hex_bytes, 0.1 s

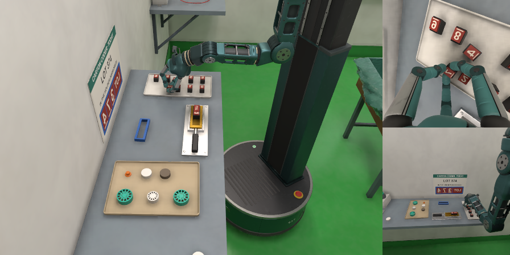R -93 826 1102, -43 90 8, 88 44 -17, 13, tips 0 -9 151, 15 9 152, -16 9 152. Base. Camera 857, 0 70 72, 100 0 0

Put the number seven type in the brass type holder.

8017DF7BC800800800FF7800800800800800800800800800800800800
